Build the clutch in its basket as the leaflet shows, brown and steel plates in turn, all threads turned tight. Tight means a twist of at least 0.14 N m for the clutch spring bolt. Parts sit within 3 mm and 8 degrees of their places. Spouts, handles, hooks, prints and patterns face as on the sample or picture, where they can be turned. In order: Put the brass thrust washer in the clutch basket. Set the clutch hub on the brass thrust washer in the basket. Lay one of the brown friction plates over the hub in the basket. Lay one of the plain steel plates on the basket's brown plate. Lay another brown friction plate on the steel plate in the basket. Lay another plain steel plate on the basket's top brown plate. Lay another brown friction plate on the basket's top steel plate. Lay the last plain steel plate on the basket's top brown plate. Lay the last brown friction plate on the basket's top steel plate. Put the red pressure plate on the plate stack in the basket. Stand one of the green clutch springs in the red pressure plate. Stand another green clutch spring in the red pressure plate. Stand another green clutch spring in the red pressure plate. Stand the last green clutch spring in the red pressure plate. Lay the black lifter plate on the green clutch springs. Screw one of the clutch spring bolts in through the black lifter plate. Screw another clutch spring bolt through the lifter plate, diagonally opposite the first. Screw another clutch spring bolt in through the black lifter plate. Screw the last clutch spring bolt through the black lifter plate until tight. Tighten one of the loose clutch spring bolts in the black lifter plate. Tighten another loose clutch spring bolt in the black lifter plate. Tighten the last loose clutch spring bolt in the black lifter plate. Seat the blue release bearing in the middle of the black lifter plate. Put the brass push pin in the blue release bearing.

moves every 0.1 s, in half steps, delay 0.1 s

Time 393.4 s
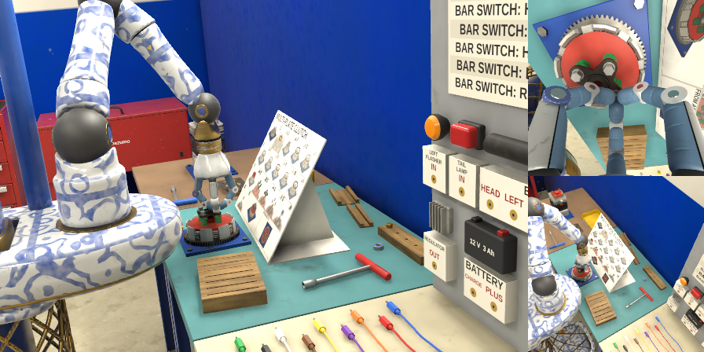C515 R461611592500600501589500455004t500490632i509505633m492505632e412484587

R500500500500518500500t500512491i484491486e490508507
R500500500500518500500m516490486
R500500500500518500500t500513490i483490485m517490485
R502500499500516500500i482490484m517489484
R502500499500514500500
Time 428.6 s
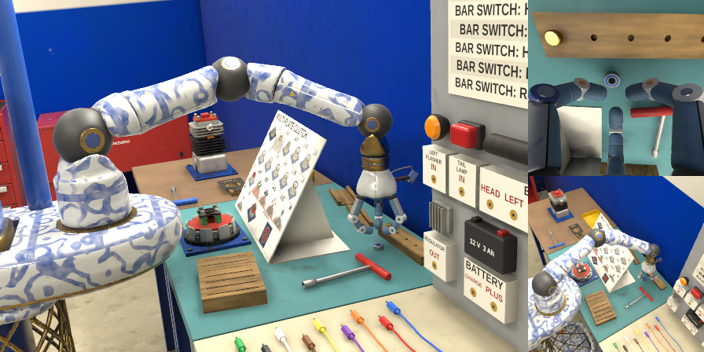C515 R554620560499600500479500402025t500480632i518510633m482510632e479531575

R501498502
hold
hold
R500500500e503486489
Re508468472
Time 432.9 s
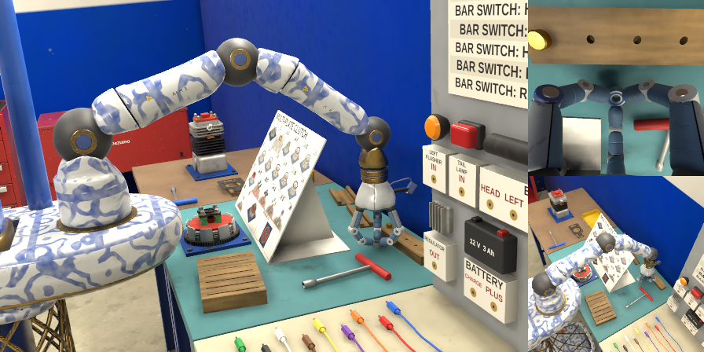C515 R553625559500600500479500402018t500483632i515509632m485508632e485520554

R456446438501498502500
R449446426
R445448422501498502500
R442450425
R436450433499498502500
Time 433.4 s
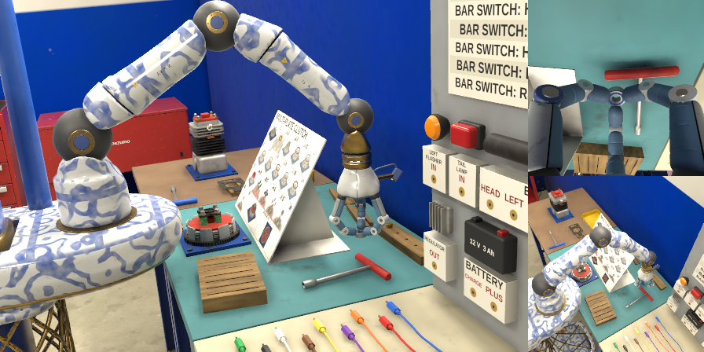C515 R541612542501600500481500402018t500483632i515509632m485508632e478502547

R431452443499498502500
R424452454
R417454466
R411454481
R407458495501498502500
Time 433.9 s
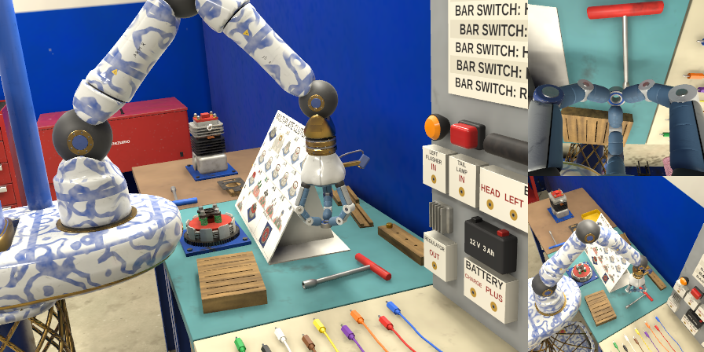C515 R522600530501600500482500402018t500483632i514509632m485508632e464484540

R406462505
R409470517499496502500
R416480533499494502500
R423490550499490502500
R432500564501488502500
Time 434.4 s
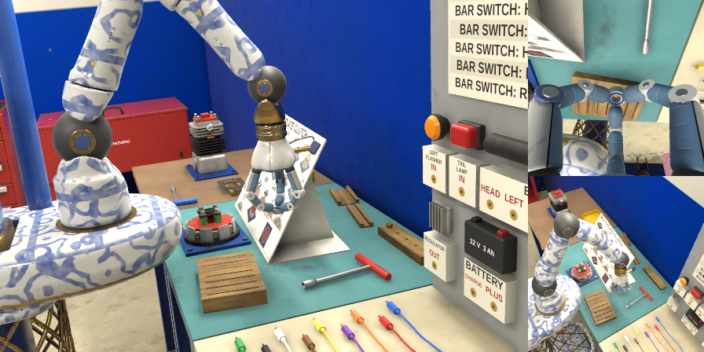C515 R498592534501600500485500401018t500483632i514509632m485508632e444471539

R436508578501486502500
R440512585501484502500
R440514587501484502500
R441516589501482502500
R442516591501482502500
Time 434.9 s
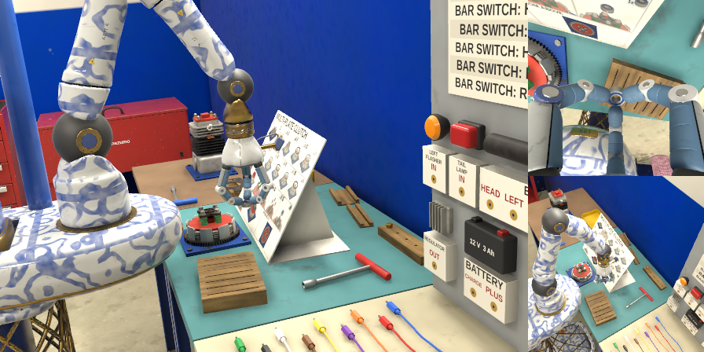C515 R482595555500600499499499400018t500483632i514509632m484508632e435468543

R443516590501484502500
R441516589502484501500e495504525
R443516588502482501500
R444518586502484501500
R447520583501484502500
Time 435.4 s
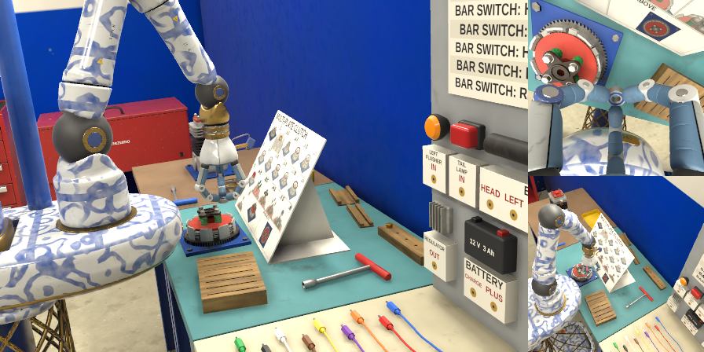C515 R467599578500600499515499401018t500483632i514509632m484508632e432469551

R453524573501486502500
R461530560502488501500
R471528544502492501500
R483520526
R491510513502498499500
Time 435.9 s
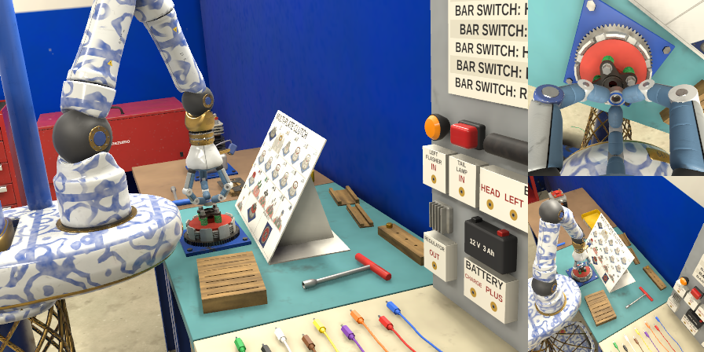C515 R456606594499600499525500403018t500483632i514508632m484508632e432473563

R497504505
hold
hold
R501502498t500507497i491494494m511494493
R501506498t500508495i489493492m512494491
R503508497501500498500m513494491
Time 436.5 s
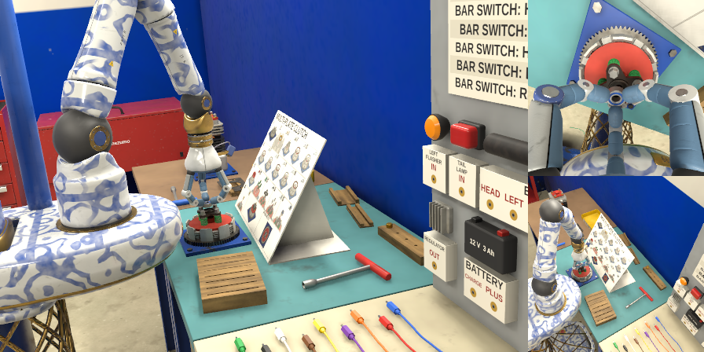C515 R456607595499600500525500403018t500483632i514508632m484508632e433474565

R503510497t500509494i489492492
R503508497
R504504499
R500502500
R496502501
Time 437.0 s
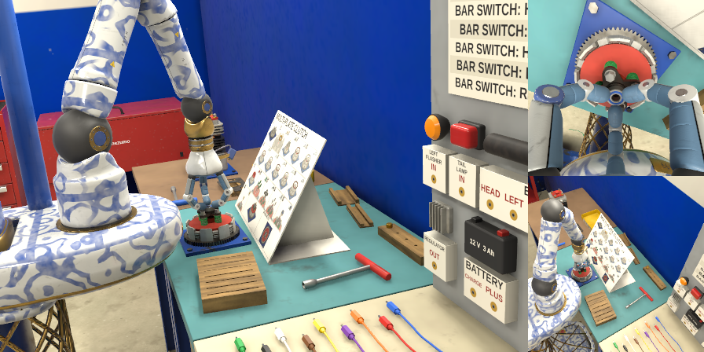C515 R457609595500600501525501403017t500483633i514508632m485508632e434474566

R498502499
R501502498
R502502501
R501502504
R501504502
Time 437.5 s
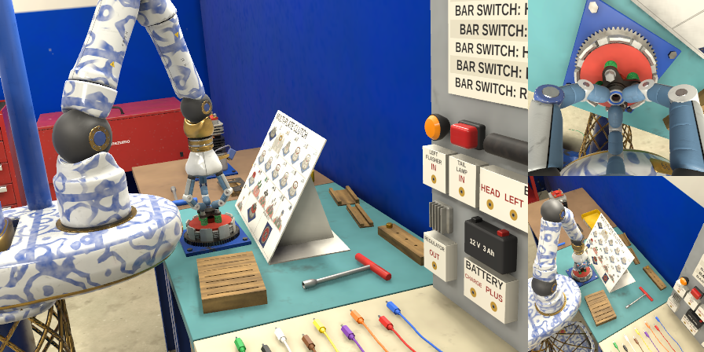C515 R456610595500600501525501403017t500484633i514508632m485508632e434475566

R500508500
R499510498
R499510498
hold
hold
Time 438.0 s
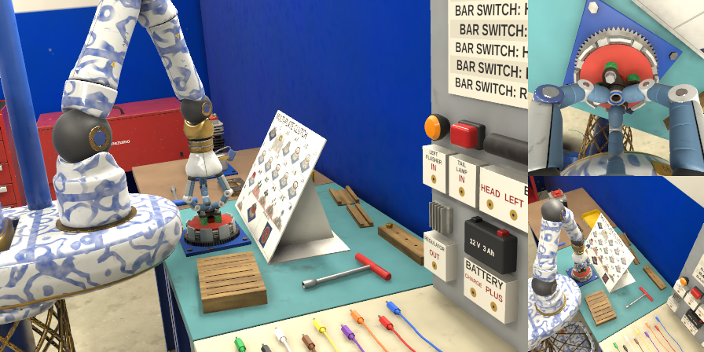C515 R456610595500600501525501403017t500483632i515508632m485508632e434475567

R500504500t500504497i494496496m506497496
R500500500t500500501i499500500m501500500
Rt500499500i501500500m499501500
Rt500498500i502501500m498501500
Rt500497500i503502500m497502500
Rt500497500
Ri503502501m497502501
hold
Ri503502501m498501501
Rm498501501
hold
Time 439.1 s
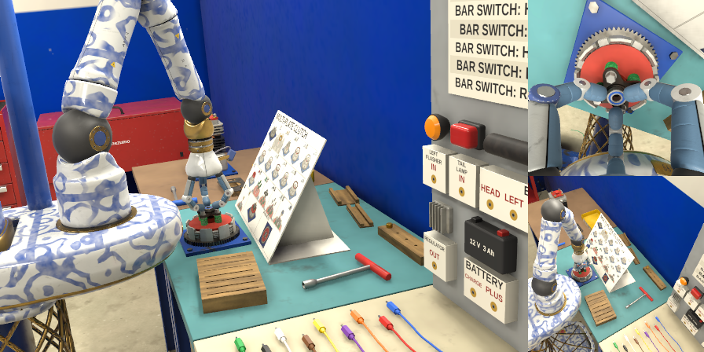C515 R456610595500600501525501403024t500480632i517509631m482510631e434475567

hold
R504490499500498500500i502502502
R510478497500492500500
R524456497500478500500i500500501m500500501
R539438497500464500500m500501500
R559428495501450502500i498499499m501500500
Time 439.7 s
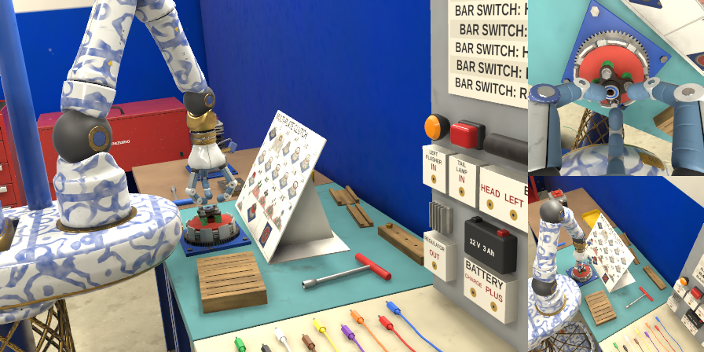C515 R460604594500600500536500407027t500480632i519511633m481511632e433473563

R573426493501438502500
R582424494500430500500
R582422494500428500500
R581422492500428500500
R583424492500428500500
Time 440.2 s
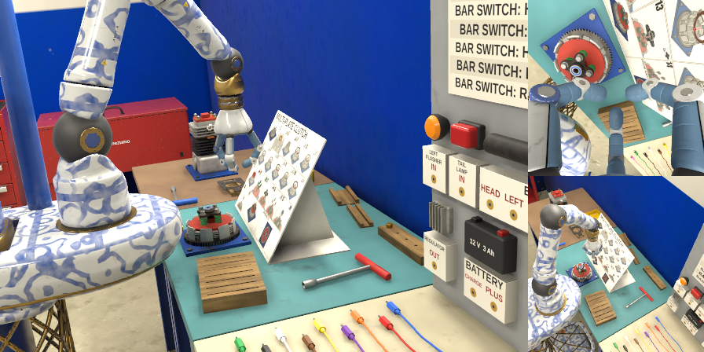C515 R479584592499600500581501441025t500480632i518510632m482511632e433469551

R584424494500428500500
R584424494500428500500
R586430493500432500500
R589436492500438500500
R593450491500450500500
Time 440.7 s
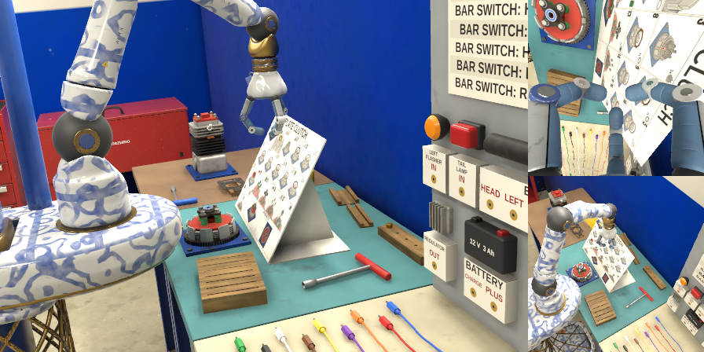C515 R500564590499600500600501500025t500480632i518510632m482511632e439470547

R597462490501462498500
R603478490501476498500
R607490489499486498500
R605506489
R601518489
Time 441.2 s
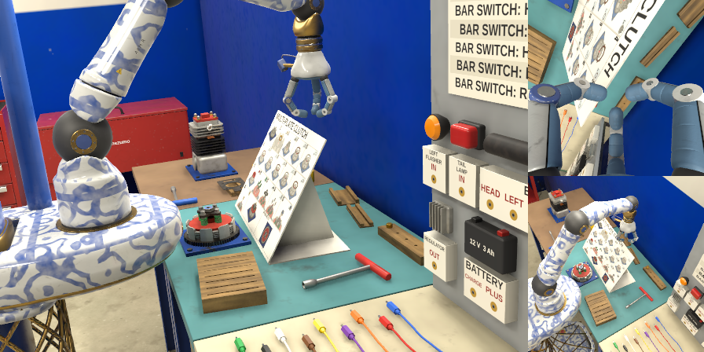C515 R526556587499600500597501525025t500480632i518510632m482511632e455479549

R590536488
R578554487
R565574487
R552590486
R547600488
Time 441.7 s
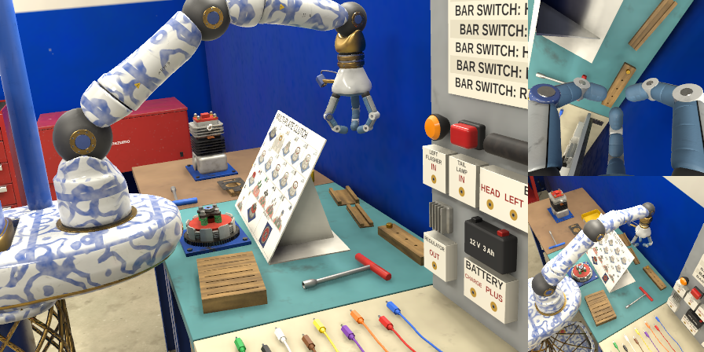C515 R547569584499600500597501525025t500480632i518510632m482511632e472496552

R542604487
R540606488
R538604489
R534602488
R528596489
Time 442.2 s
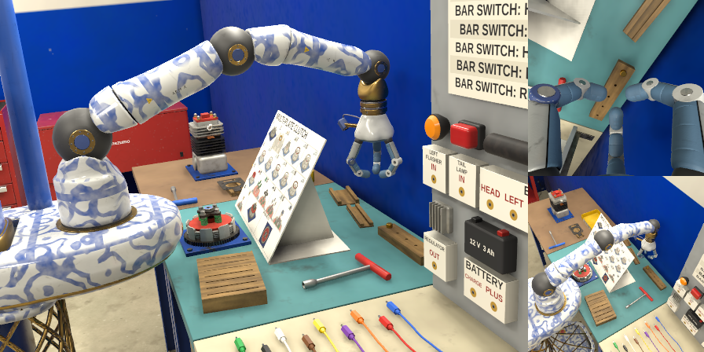C515 R558596581499600500597501525025t500480632i518510632m482511632e483515553

R521588494
R513578496
R506558498
R502534499
R500516500
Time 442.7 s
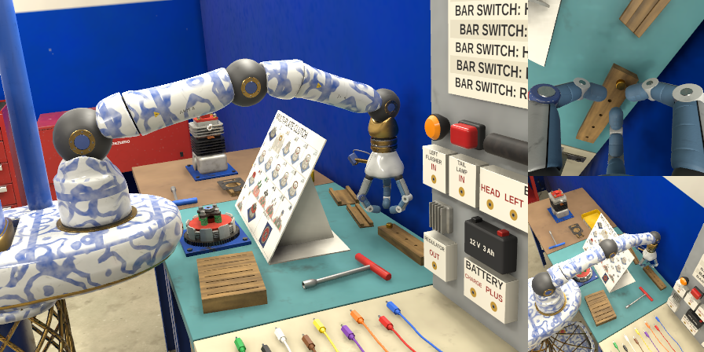C515 R562615579500600500597500525025t500480632i518510632m482511632e488531554

hold
hold
hold
hold
R502506501501500498500
R504514501503500495500
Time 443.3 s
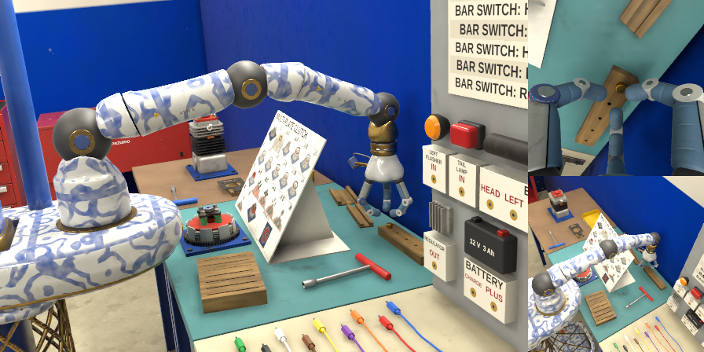C515 R562617579500600500597500525025t500480632i518510632m482511632e488532554

R507522502502500493500
R509528502503500491500
R507530502
R502522501501500496500t500502500i498499500m502499500
R500514500t500501500m501499500
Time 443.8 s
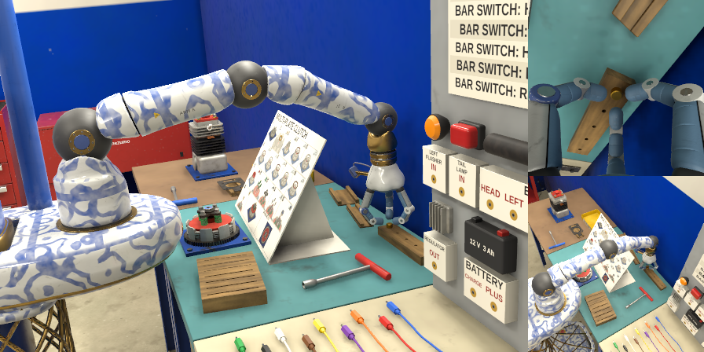C515 R564622579505600502597494525025t500480632i518510632m482511632e489532553

R500508500t500503498i495497497m505497497
Rt500500501i500499500m500499500
R500502500t500502499i497498498m503498498
Rt500500501i500500502m500500502
Rt500504500i497499501m503499501
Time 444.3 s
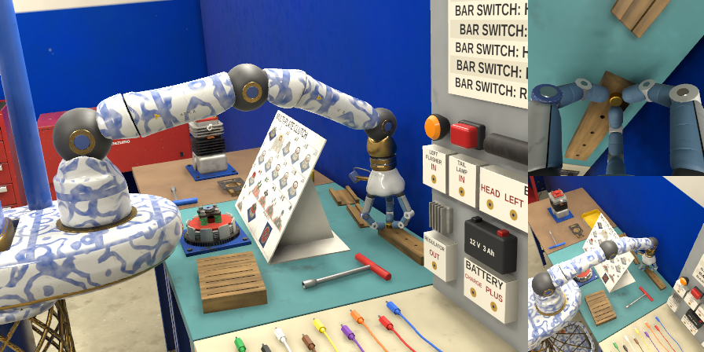C515 R564625580506600502597493525019t500482632i515508631m485509631e489533554

Rt500504501i497499502m503499502
Rt500504500i496498500m504498500
Rt500504500i496497500m504497500
Rt500504500i500500499m500500499
Rt500502499i496498497m504498497
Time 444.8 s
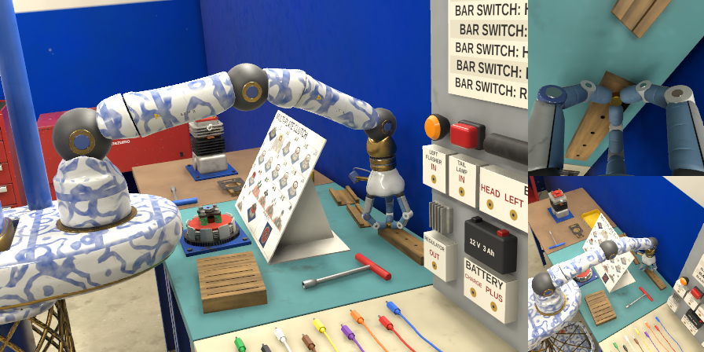C515 R564625580506600502597493525012t500486632i512507633m487507633e489533554

Rt500504496i492495494m508495494
Rt500506494i488493491m512493491
Ri489494492m511494492
Ri490495493m510494493
Rt500506496
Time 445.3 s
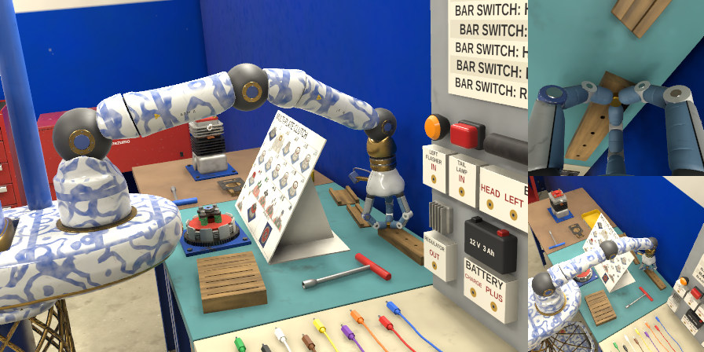C515 R564625580506600502597493525010t500487631i511506632m488507632e489533554

hold
hold
R500494500
R500486500
R500472500
R500458500
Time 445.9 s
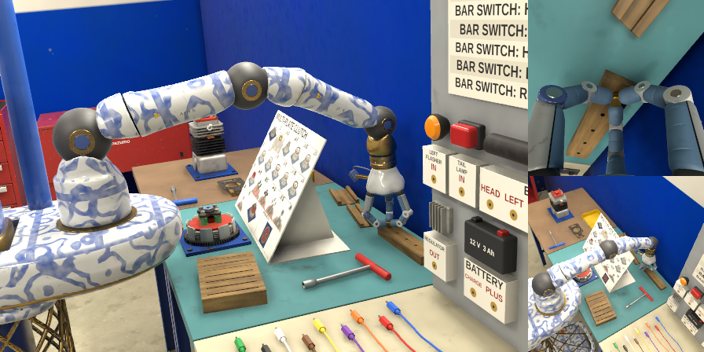C515 R564623580506600502597493525010t500487632i511506632m488507632e489532554

R498444501
R496432501
R487420506
R478414509
R469406514
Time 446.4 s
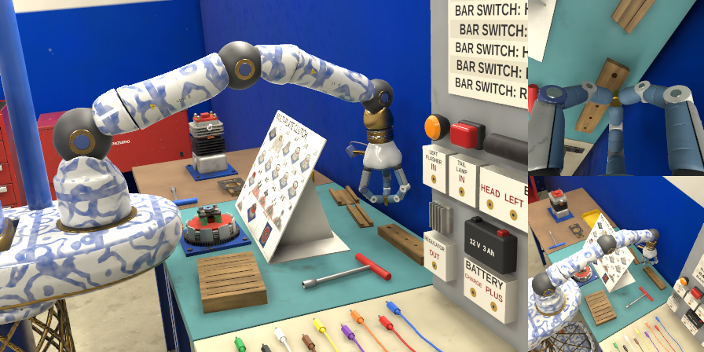C515 R562606580507600502597493525010t500487632i511506632m488507632e486522553

R461402518
R456402520
R454400520
R454400520
R454402520501500502500
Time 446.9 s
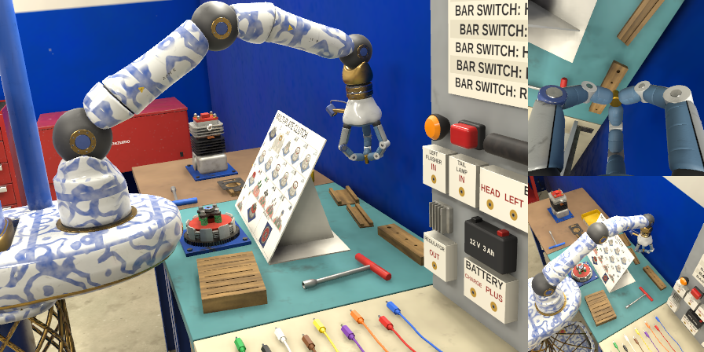C515 R552581585507600502596493525010t500487632i511506632m488507632e476502553

R451406519e457448490
R449412517
R439422512
R426436505
R416456498
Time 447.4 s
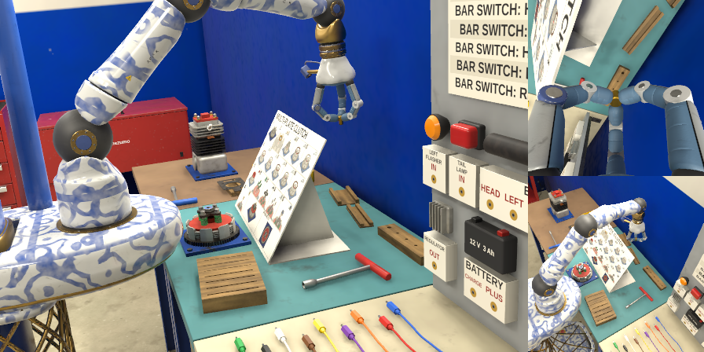C515 R537559589507600502596493525010t500487632i511506632m488507632e464487551

R408472492
R401488490
R397502489
R400518492
R403532496
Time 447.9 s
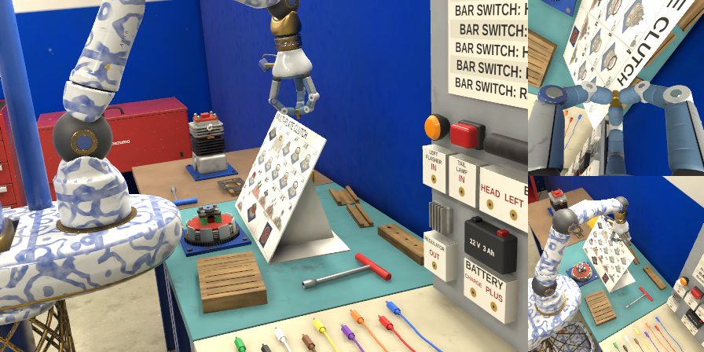C515 R512555587507600502596492525010t500487632i511506632m488507632e444472546

R411546504
R417558508
R417568510
R418572512
R420574513
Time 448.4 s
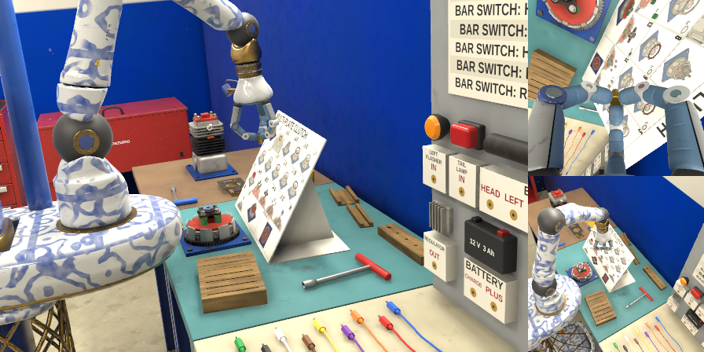C515 R490569588507600502596493525009t500487632i510506632m489507632e431467543

R420574513
R420574513
R420572513
R424570512
R428568511
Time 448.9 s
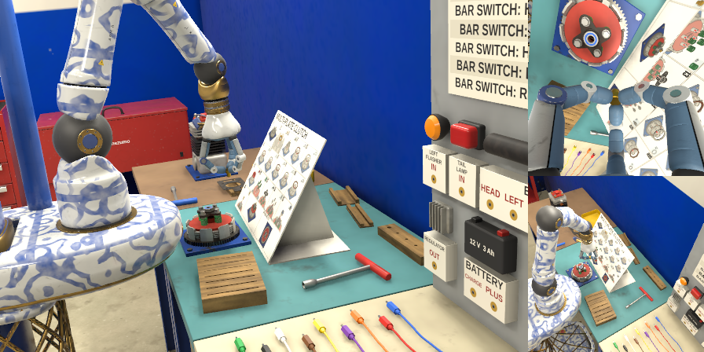C515 R469589592507600502596493525009t500487632i510506632m489507632e430467547

R440562510
R454552507
R468538505
R480524502t500507495i491495494m509494494
R492510500
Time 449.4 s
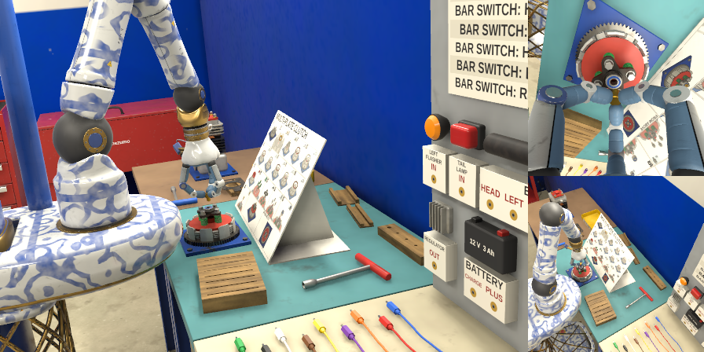C515 R457603594507600502596493525009t500487632i510506632m489507632e433471556

hold
hold
R501500502
R501504502
R502510501499500502500
R502512501
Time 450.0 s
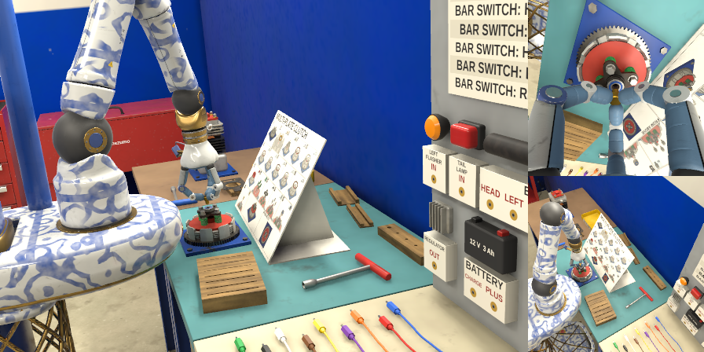C515 R456604595506600502596493525009t500487632i510506632m489507632e433471558

R502512501499500502500
R500512500
R500510500
R500506500
R500504500
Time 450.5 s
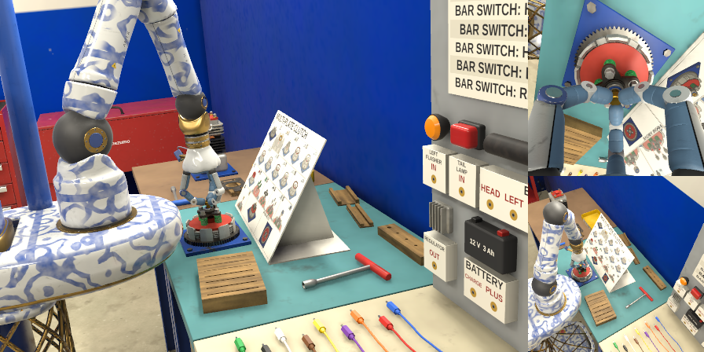C515 R457607595505600502597495526009t500487632i510506632m488507632e436473560

hold
hold
hold
hold
R499502498
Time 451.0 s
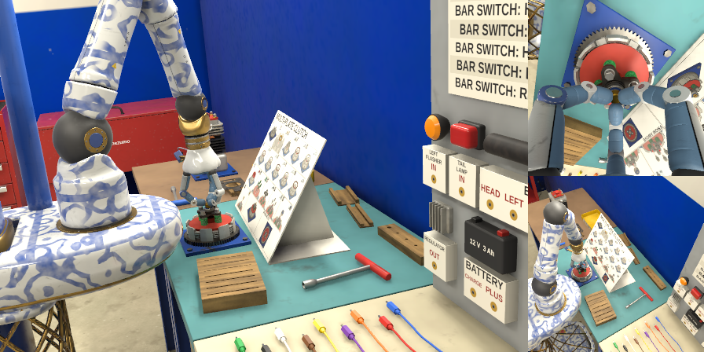C515 R457608595505600502597495526009t500487632i510506632m488506632e436473561

R499506498
R500510500
R500512500
R500512500
R500512500i492495496m509492494
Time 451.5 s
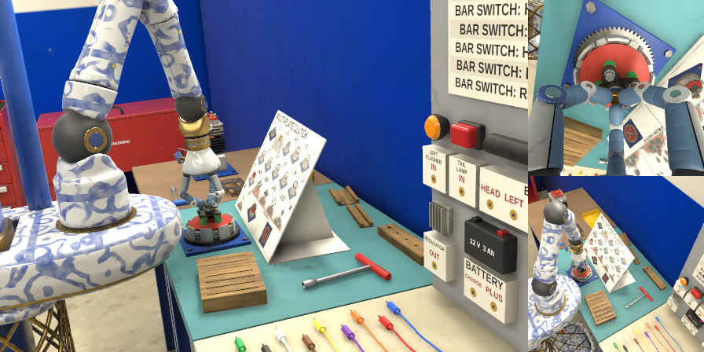C515 R457609595505600502597495525010t500487631i510506631m489507632e437474561

R500512500
hold
Rt500507497i491494494m510494494
hold
Rt500505497i493496495m508496495
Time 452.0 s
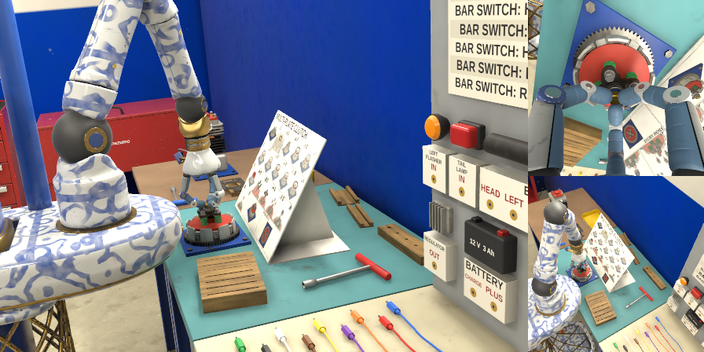C515 R457609595505600502597495525010t500486631i510506631m488507631e437474562

R499506498t500502498i498499499m503498498
R499500498t500500499i501501501m500499500
Rt500499500m499500500
Rt500498500i502501501m498500500
Rt500497500i503502501m497501500
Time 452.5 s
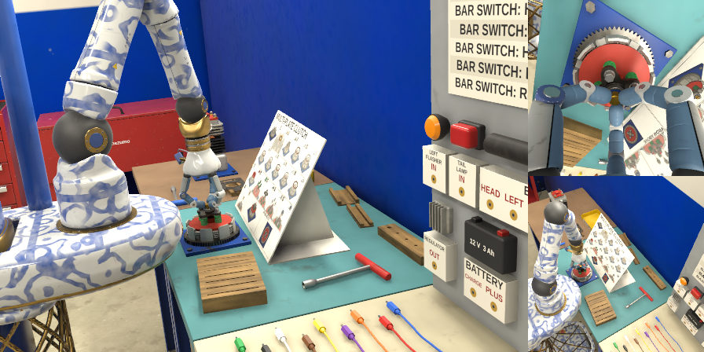C515 R457609595505600502597495525012t500485631i510507631m488507632e437474562

Rt500497500m497501500
Rt500499500i502501500
Rt500499500i503501500
Rt500499501i503501501m499501501
hold
Rm499501501
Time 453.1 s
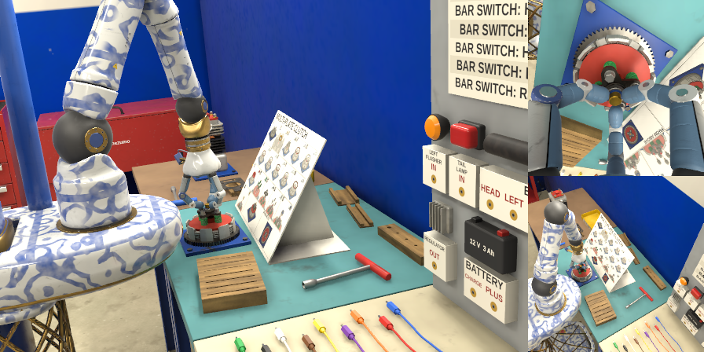C515 R457609595505600502597495526019t500482632i515509632m485509632e437474562

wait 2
R500490500t500495500i505503500m495503500
R500478500t500489501i510506500m490506500
R503460503t500487501i512507501m488507501
R506446505t500499500i501501500m499500500
R509436508t500499499i502501500m499501500
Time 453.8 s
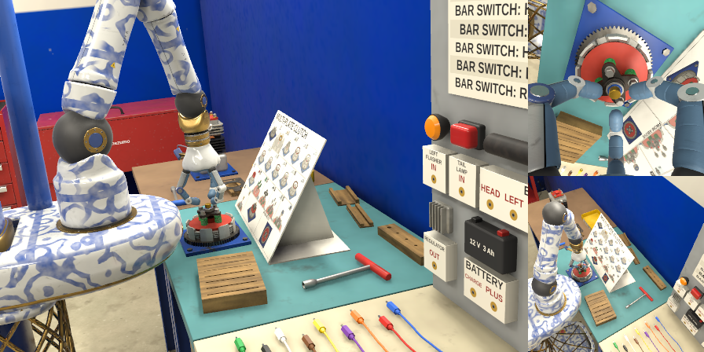C515 R457605595505600502597495525039t500472633i524514633m476514633e435472558

R510434512t500496502i505503503m495503503
R512434513t500490507i511506510m489507510
R512440513t500485513i514508513m486508513
R509454508t500483510i514508509m486508509
R506470507t500482506i515509505m485509505
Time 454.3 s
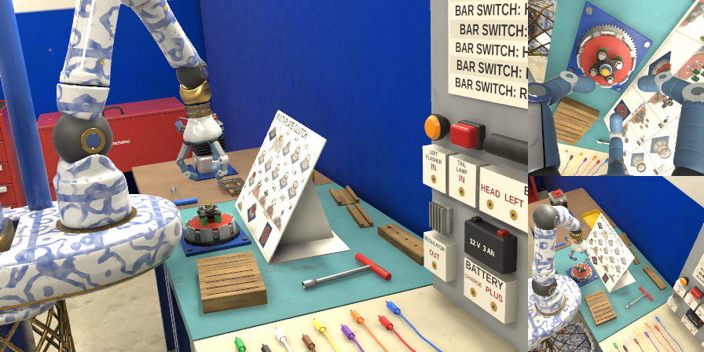C515 R459588598505600502597495525062t500462640i534520642m466520642e427467549

R503486503t500482502i516509502m484509502
R501496502t500482500i517510500m483510500
Rt500481500i516509500m484509500
Rt500483500i516509499m484509499
Rt500483500i513508500m487507500
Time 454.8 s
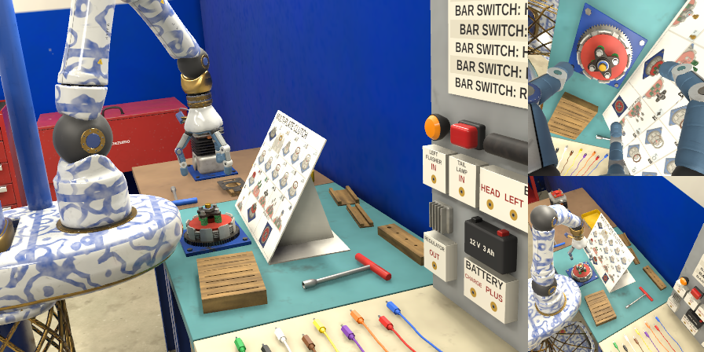C515 R460584598505600501597495525117t500434647i558533647m442534647e425466548

Rt500491500i508505500
Rt500495500m497502500
Rt500499500
hold
Rt500501500
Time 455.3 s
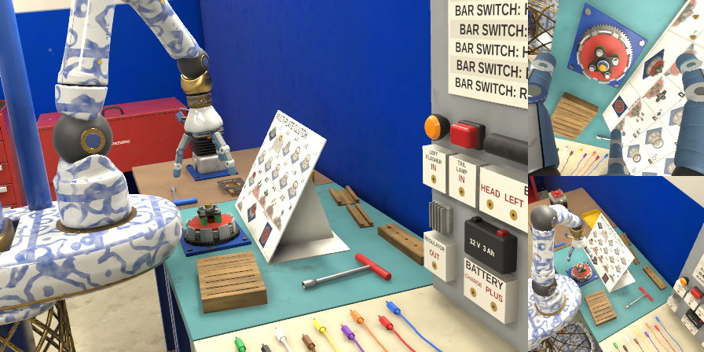C515 R460584598505600501597495525142t500417647i571541647m429541647e425466548

hold
hold
hold
hold
hold
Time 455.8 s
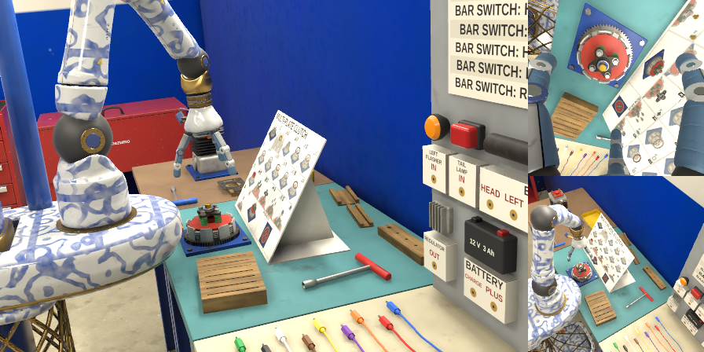C515 R460584598505600501597495525142t500418647i571541647m429541647e425466548

hold
hold
hold
hold
hold
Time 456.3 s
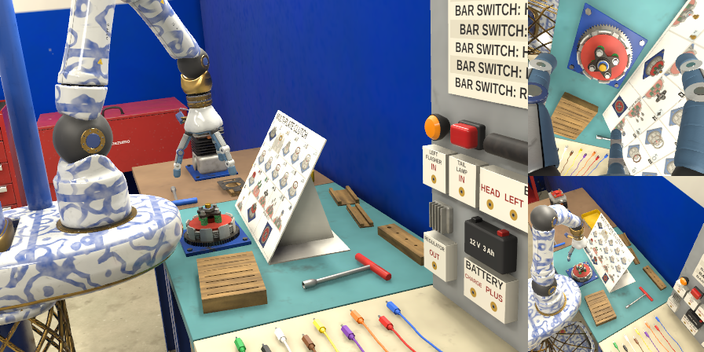C515 R460584598505600501597495525142t500418647i571541647m429541647e425466548

done
